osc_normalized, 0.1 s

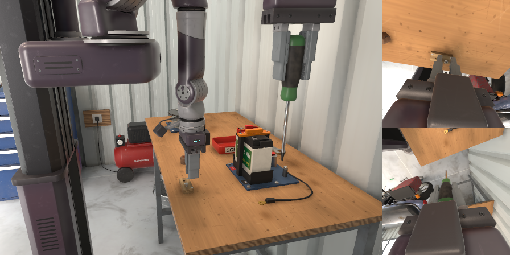R 326 -344 345, 0 0 -100, 99 -15 0, 30. L 221 -91 54, 0 1 -100, 1 -100 -1, 21. Base. Camera 63 -733 395, 23 92 -31, 97 -24 -1

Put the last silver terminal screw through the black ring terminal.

[0.000, 0.000, 0.000, 0.000, 0.000, 0.000, 1.00, 0.000, 0.000, 0.000, 0.000, 0.000, 0.000, 0.55, 0.000, 0.000, 0.000]
